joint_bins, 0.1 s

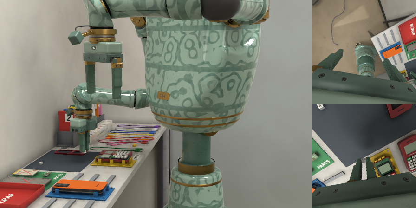R joints -14 -3 34 111 46 -118 73, 211 -402 65, 1 0 -100, -91 -41 -1, 12. L joints 90 34 -89 102 124 -109 103, 441 134 360, 0 0 -100, 0 -100 0, 110. Torso joints 499. Base. Camera 1001 1070 503, -60 -78 -16, -79 61 0

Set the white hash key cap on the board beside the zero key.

110 123 123 139 126 139 116 21 128 128 128 128 128 128 128 255 128 128 128 128
